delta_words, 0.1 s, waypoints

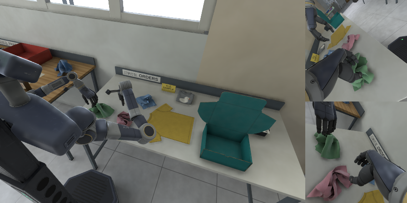R -193 752 846, 0 100 0, -35 0 94, 49, tips 15 15 124, 21 79 126, 4 79 125, -13 79 122, -28 82 109. L -445 821 880, 0 100 -1, -91 0 41, 32, tips 15 -23 124, 21 -71 125, 4 -70 125, -13 -70 122, -28 -73 109. Base. Camera 923, 2 66 75, 100 -4 0

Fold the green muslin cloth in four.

R left 1 tipaway 0 close 1t500500500r500500500l500500500 L right 13 down 38 near 10 ccw 2 open 1t500500500i499500501m500500500r500499500l500499500 B500500500
